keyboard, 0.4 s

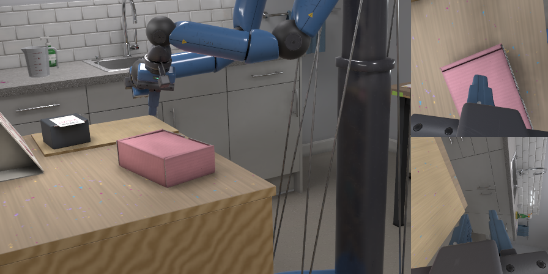R -251 347 1787, -25 40 88, -11 -92 39, 30. L -160 332 1420, -20 94 28, 98 17 11, 0. Base. Camera 484, -2 28 96, 100 5 0

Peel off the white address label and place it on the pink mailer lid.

B 14 -60 13.6
